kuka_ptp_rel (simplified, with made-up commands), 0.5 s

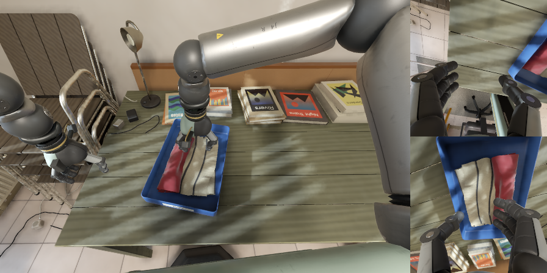R joints 116 12 -110 106 -70 19 110, 496 -16 196, 1 0 -100, 30 95 0, 56, tips 0 -38 145, 23 36 146, 0 36 146, -23 35 146. L joints 129 64 -129 126 -77 9 -118, 443 340 175, 1 1 -100, 7 -100 -1, 77, tips 0 48 145, 23 -47 146, 0 -47 147, -23 -47 147. Torso joints 676. Base. Camera 159 -7 658, 63 -7 -78, -10 -99 0

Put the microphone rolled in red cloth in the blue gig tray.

R: PTP_REL {A1 0.99, A2 0.61, A3 -0.54, A4 1.10, A5 0.65, A6 0.46, A7 0.40}
R: GRIP(56.4)
L: PTP_REL {A1 0.00, A2 -0.05, A3 0.02, A4 0.06, A5 0.00, A6 0.00, A7 0.10}
L: GRIP(77.4)
